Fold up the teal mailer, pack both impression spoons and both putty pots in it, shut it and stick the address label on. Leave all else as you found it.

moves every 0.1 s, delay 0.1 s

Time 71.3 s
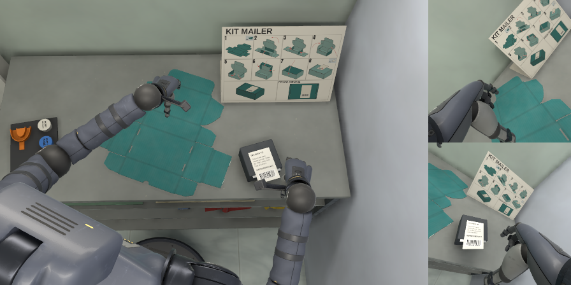C569 R556777331499600501519499598058t515497624i515596625m506543574r490540566l478539560e539755233 L468778396500600501467501406059t515504625i515403625m506457574r490460566l478461560e392746331

R475499523502485501500t500513485i500487484 L480499507502517497500t500489488i501513483
R476499522503485501500t501510485i500496492 L481498506502517497500t501489485i501509487
R477499521503486501500t500504492i501497495 L482499505501516498500t500495491i500503493
R477499521502486501500t499502498i500498499 L482498506501516498500t499498496i499499500
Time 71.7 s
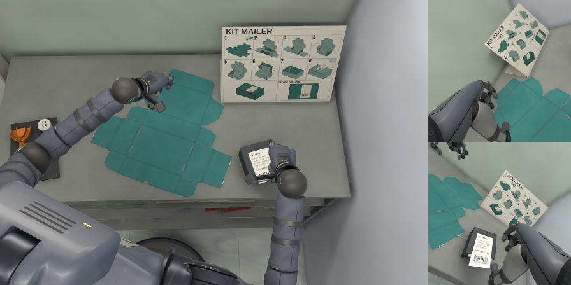C569 R546777341498600504497496600032t516514611i515579610m506543574r490540566l478539560e541754240 L460778399504600502445504417033t516487613i516422609m506457574r490460566l478461560e379744331

R476499523503485501500t500510499i501490497m500500498r500501498l501500498 L481498506501516498500t500494498i501505499m500500498r500500498l501500499
R476499523503485501500t500504499i500497499m501500500r500500499l501500500 L480499507501516498500t500498497i500501499m500499500r500500499l501500500
R476499522502486502500t501511496i501490496m500500498r500500498l500500498e498501524 L480499507501517497500t500495499i500504498m500500499r500500499l500500499
R477498522502486502500t500496499i499505500m500500501r500500501l500500501e496500525 L480499506501517497500t500501499i499498500m500500501r500500501l500500501
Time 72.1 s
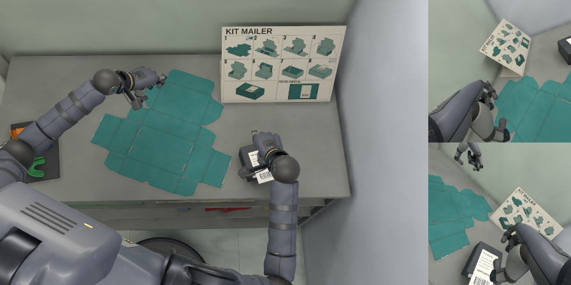C569 R537777350496600507478493597023t516520608i516573608m506543573r490540565l479539559e542754249 L453777401507600503428507430027t516482608i516425608m506457573r490460565l479461559e370740333

R477499522503485501500 L481499506501516498500
R477499522503485501500i499507501 L481499506502516498500i500498501
R477499522503486501500t500497500 L481499506502517498500
R476499522503486501500 L481499506501517498500
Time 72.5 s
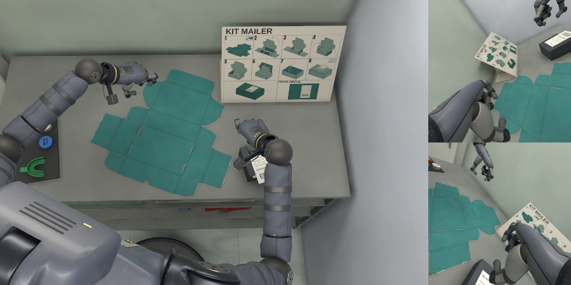C569 R525776361492599509455489589027t516518607i516577607m506543574r490540566l479539559e541753261 L444776404511599503412511453028t516483607i516423608m506456574r490460566l479461560e364736334

R476499522502486501500 L481498506501517498500
R477498522502486501500 L481499506501516498500
R477498523503486501500 L481499506501516498500
R477499523503486501500 L481499506502517498500
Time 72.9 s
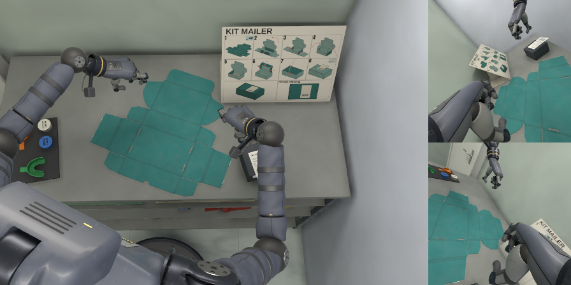C569 R515776370489599510437485577028t516517607i516577607m506543574r490540566l479539560e539751273 L435776406515599501404515476028t516483607i516423608m506456574r490460566l479461560e363733336

R477499522503485501500 L481498506502517498500
R476499522503485501500 L482499506501517498500
R482499516502490501500 L487499505501512499500
R492499507
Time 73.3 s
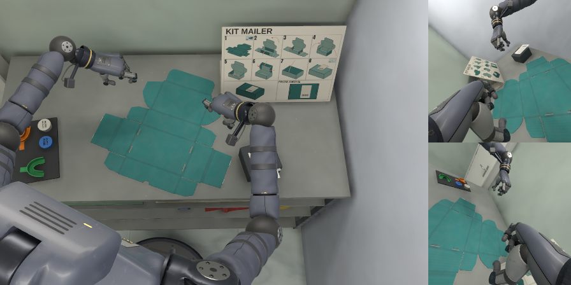C569 R504775380485598511422481560028t516517607i516577607m506543574r490540566l479539560e534748286 L427775409519598499402519501028t516483607i516423608m506456574r490460566l479461560e366729340

R500499500500499500500 L499500500500501500500
R501499498 L500499498
R501500499
R500502500 L500502500
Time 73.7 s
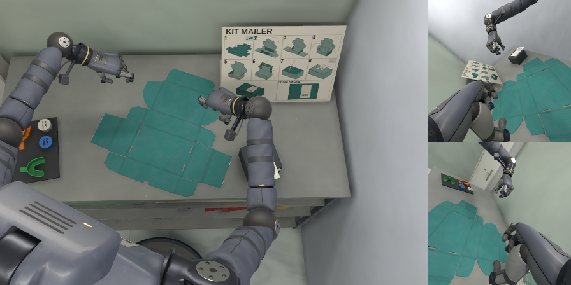C569 R502775382484598511420481557028t516517607i516577607m506543574r490540566l479539560e533746288 L426775409519598499402519506028t516483607i516423608m506456574r490460566l479461560e367728342

R500507501e498508500 L500507501e499505501
R500513500e498516500 L500513500e498512501
R500519500e499520500 L500519500e499519500
R500523500e500521500 L500523500e501521500
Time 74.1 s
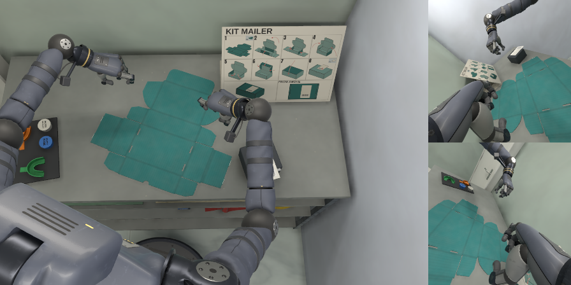C569 R502778382484598511420481557028t516517607i516577607m506543574r490540566l479539560e533750288 L426778409519598499402519506028t516483607i516423608m506456574r490460566l479461560e366730342

R500525500e499522499 L500525500e502522500
R500524500e499522499 L500524500e502522500
R500521500e500521500 L500522500e501521500
R500520500e500521500 L500521499e500521500
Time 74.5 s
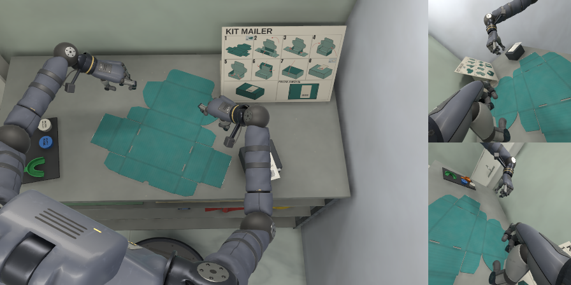C569 R502789382484598511420481557028t516517607i516577607m506543574r490540566l479539560e532759288 L426789410519598499402519506028t516483607i516423608m506456574r490460566l479461560e367740342

R500520500e500521500 L500520499e500521500
R500519500e501520500 L500519500e499520500
R500519500e501520500 L500519500e500520501
R500521500e500521500 L500520500e500520500
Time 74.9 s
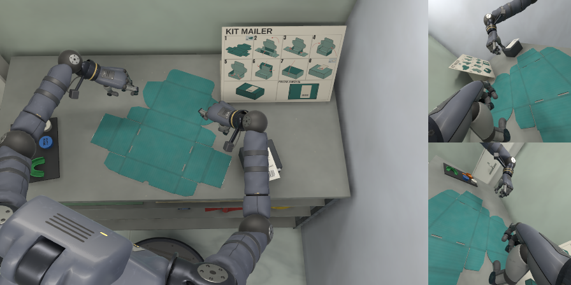C569 R502798382484598511420481557028t516517607i516577607m506543574r490540566l479539560e532768288 L426798409519598499402519506028t516483607i516423608m506456574r490460566l479461560e367749342

R500521499e500521500 L500520500e500520500
R500519499e500521500 L500519500e500520500
R500519500e500520500 L500519500e500520500
R500520500e500520500 L500520499e500520500
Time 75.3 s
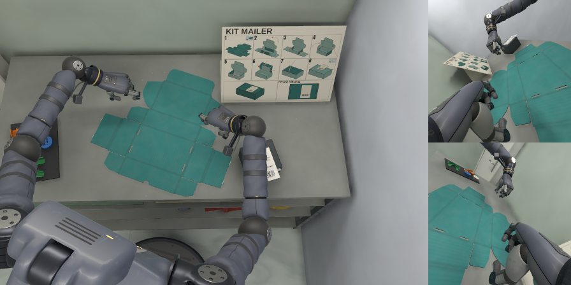C569 R502806382484598511420481557028t516517607i516577607m506543574r490540566l479539560e532777288 L426806410519598499402519506028t516483607i516423608m506456574r490460566l479461560e367758342

R500518500e500520500 L500518500e500519500
R500512500e501518501 L500513500e498518501
R500506500 L500506500
hold
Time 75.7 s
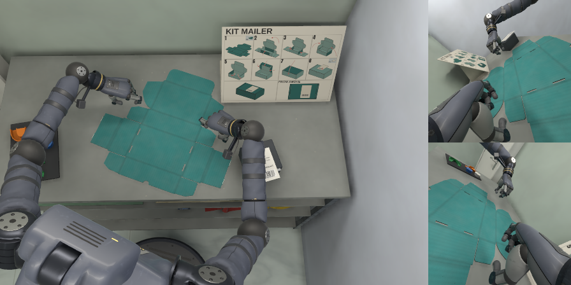C569 R502814382484598511420481557028t516517607i516577607m506543574r490540566l479539560e533785288 L426814409519598499402519506028t516483607i516423608m506456574r490460566l479461560e367766342

hold
hold
hold
R498522502499500498500 L502521499500500502500
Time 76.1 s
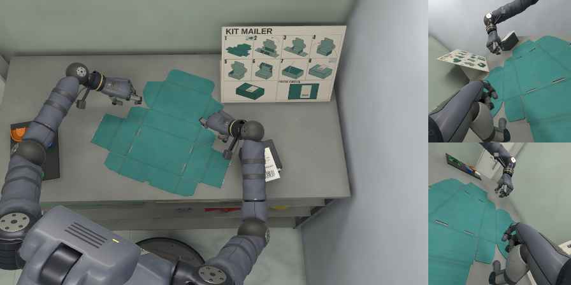C569 R502814382484598511420481557028t516517607i516577607m506543574r490540566l479539560e533786288 L426814409519598499402519506028t516483607i516423608m506456574r490460566l479461560e366767342

R496540503498500497500 L504540499500501504500
R496536502 L504536499
R499520501 L501520500
R500511500 L499511500
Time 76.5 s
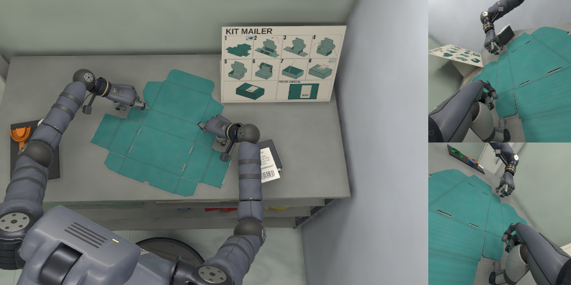C569 R501826383487599509420484557028t516517607i516577607m506543574r490540566l479539560e530787289 L427826409516599498401516507028t516483607i516423608m506456574r490460566l479461560e372769342

R499507499 L500507499
R499505499
R500505500
Lt501501500
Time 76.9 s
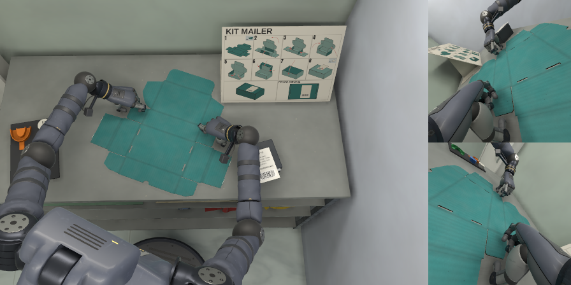C569 R501828383487599510420484557028t515517607i516577607m506543574r490540566l479539560e529787289 L427828409516599499401516507028t515483606i516423608m506456574r490460566l479461560e373769342

Rt502499500
hold
R498503501 L502502500
R495501502 L504501499
R493501504 L507501499
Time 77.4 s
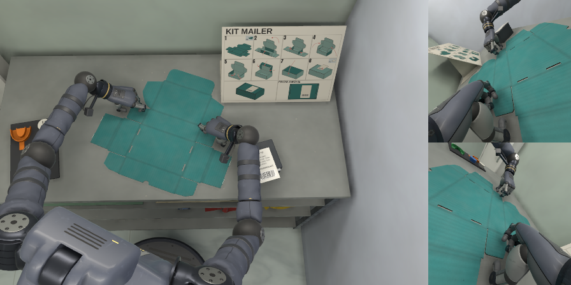C569 R501828383488599509420484557028t516517607i516577607m506543574r490540566l479539560e529787289 L427828409515599499401515506028t516483607i516423608m506456574r490460566l479461560e373769342

R493501504 L508500499
R495498503501499501500 L506498499500500499500
R497495501 L503495499500500498500t501500500
R496492501501499502500 L503492498500501498500
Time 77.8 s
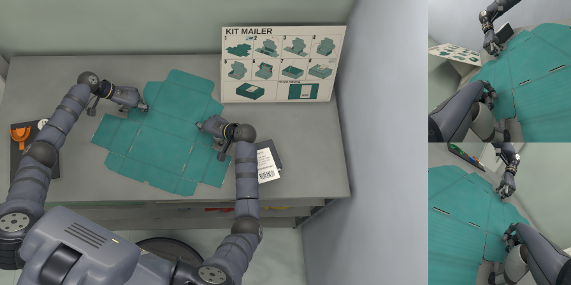C569 R499828384487599509419484557030t517516607i516577607m506543574r490540566l479539560e528787290 L429828409515599499401515507029t516484607i516423608m506456574r490460566l479461560e374770342

R495490500500498501500t500502499 L504489498500502499500
R493486501500497501500 L506486497500503499500
R491483502500497501500t500503499 L509483496500504499500t501498499
R486481504500496500500 L513481495500504500500t501497499
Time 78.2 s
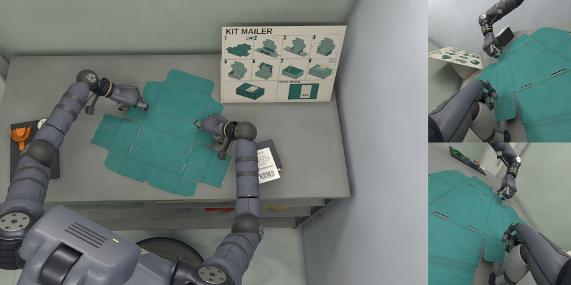C569 R498824384486599509418483555030t516515607i516577607m506543574r490540566l479539560e528786291 L430824408517599499402517509030t516485608i516423608m506456574r490460566l479461560e372769342

R482480505500495500500t500504498 L517481493499505500500
R477483507500495501500e497493513 L521485492499505499500t501496499
R478488507500495501500e500491512 L521489492499505499500
R492492504500498501500t500502499e505494505 L509492498499502500500
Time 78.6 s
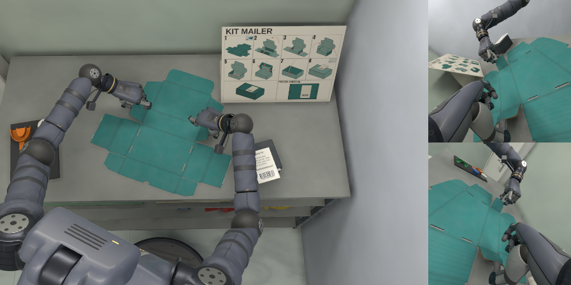C569 R492815386486599509415483549028t516517606i516577607m506543574r490540566l479539560e528783296 L435815406517599498403517516029t516484607i516423608m506456574r490460566l479461560e373767343

R509494497500501501500 L491494504499499500500t501498499
R521497480t500499500 L471497497t499500500
R525502462500499500500t500498501 L457501485500501499500t499501500e463503485
R526505453 L450505480t499502501
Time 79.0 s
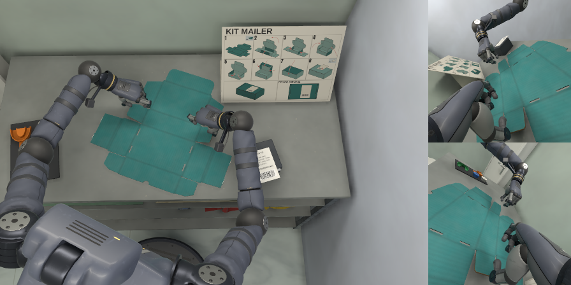C569 R494813384485599509414483548026t516519606i516577607m506543574r490540566l479539560e532783294 L432813406517599497403517516026t517481606i516423608m506456574r490460566l479461560e370767343

R526507453500499500500 L450507481500502500500
R527509455500498501500t500499500 L452510482t500501500
R526512457499498501500 L455512482500502500500
R519523464499497499500 L463522483500503501500
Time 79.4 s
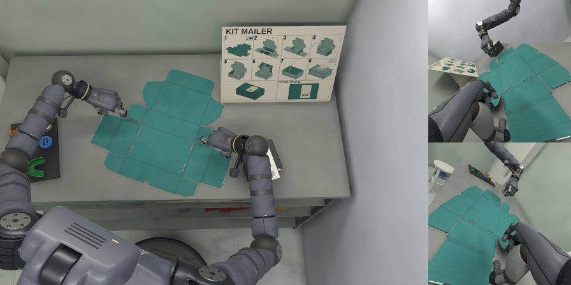C569 R506816364485598509413482546028t516517607i516577607m506543574r490540566l479539560e543788275 L411816397517599497403517519028t516483607i516423608m506456574r490460566l479461560e353768334

R510532472499496498500 L474532485500504502500
R503529486499497499500 L488529491
R499519497 L499519497
R495509503 L506508499
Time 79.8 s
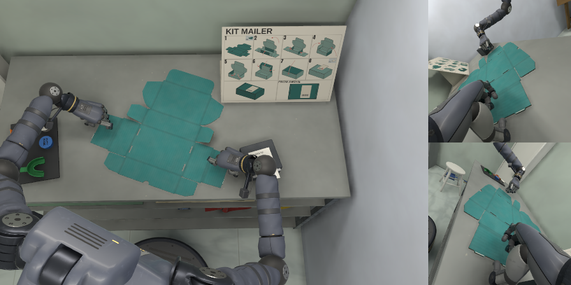C569 R511826352486599508411484543028t516517607i516577607m506543574r490540566l479539560e546789263 L399826391515599497404516523028t516483607i516423608m506456574r490460566l479461560e348771328

R493502503 L508502498
R494499502500500501500 L506498498
R496496501500500502500 L503496499499500498500
R497493501501500503500 L502493500499500496500
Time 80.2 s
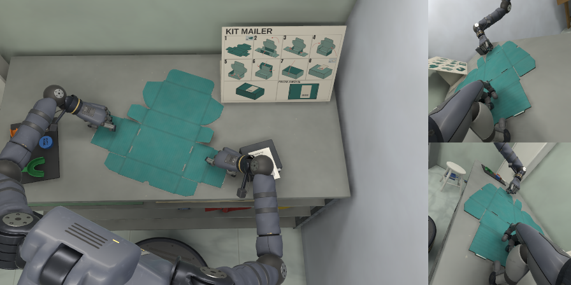C569 R509828352486599507411484542029t516516607i516577607m506543574r490540566l479539560e544790264 L402828390515599497404515523029t516484607i516423608m506456574r490460566l479461560e349772328

R497491501502500504500 L503492499499500496500
R496489501503500505500t500502499 L504489498499500495500
R495486501503500507500 L505486498498501493500t500498499
R493483502504500509500t500503499 L507483497498501490500t500497499
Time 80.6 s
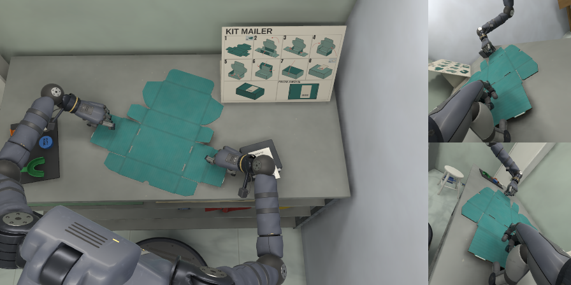C569 R508825353482598509412480542030t516515607i516577607m506543574r490540566l479539560e544790263 L402825390519598496405520522030t516485607i516423608m506456574r490460566l479461560e348771328

R490481503505500511500 L510482497497500488500
R487482504505500511500t500504498 L512483495497500488500t500496499e500501499
R485485505505500511500 L514486495497500489500t500495498
R484490505504499510500t500504498 L516490495497501489500
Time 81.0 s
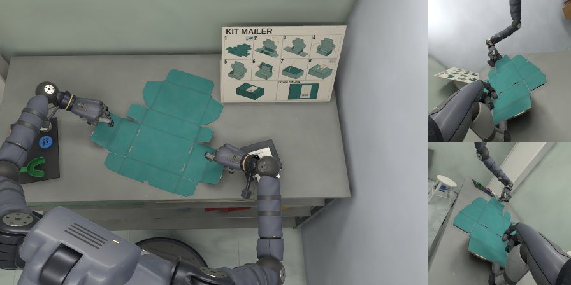C569 R506817354468593516416464540030t516515607i516577607m506543574r490540566l479539560e543791262 L405816389535593493409535522030t516485607i516423608m506456574r490460566l479461560e348771327

R486493505503499508500 L514493496497501491500
R495491503500501502500t500501500 L504492499498499498500
R502488497497502495500t500499500 L495489499500498506500t500501500
R492494481495503490500t500498501 L493494481502497511500t500502501
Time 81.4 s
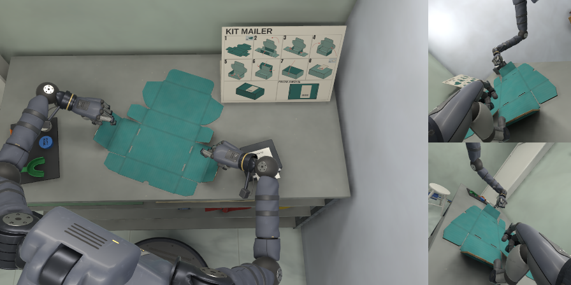C569 R502812355459589520419455538025t516520605i516577607m506543574r490540566l479539560e542792262 L409812388544589490413545521025t516480605i516423608m506456574r490460566l479461560e348772326

R475505465494503488500t500497501e501504475 L498505458503497513500t500503501
R466514459494503488500e495507473 L502514446503497513500
R465519462494503489500e492507476 L504519448503497512500
R469530474495502491500e487508482 L508530460502498510500
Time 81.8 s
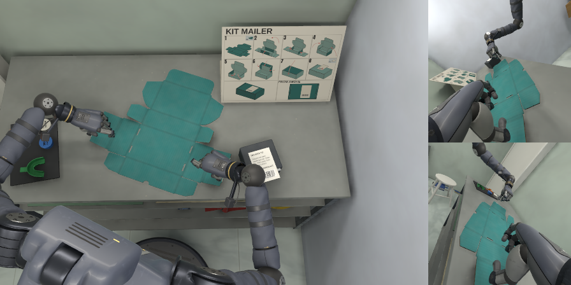C569 R496812345474596514416471545028t516517606i516577607m506543574r490540566l479539560e543793254 L407812377528596494406529518028t516483606i516423608m506456574r490460566l479461560e335769315

R474538485496501494500 L511538472501499507500
R484532494498500497500 L510531485500500503500
R492519499 L506519494
R495508502 L506508498
